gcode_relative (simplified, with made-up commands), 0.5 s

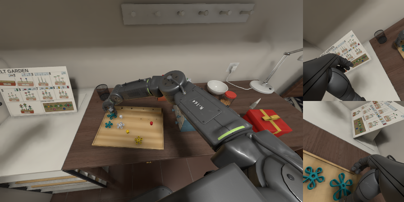R 624 58 56, 0 -1 -100, 69 73 0, 63, tips 12 2 105, 20 77 106, 5 78 105, -8 33 55, -18 33 50. L 459 337 353, 0 0 -100, -100 0 0, 81, tips 13 10 103, 18 -89 104, 3 -90 105, -11 -90 102, -24 -88 86. Base. Head -21 46. Camera 129 -27 598, 65 -25 -72, -35 -93 0

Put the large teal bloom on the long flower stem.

T1 G91 G1 X-0.5 Y-1.6 Z-24.4 A0.0 B0.0 C0.0 S63.0
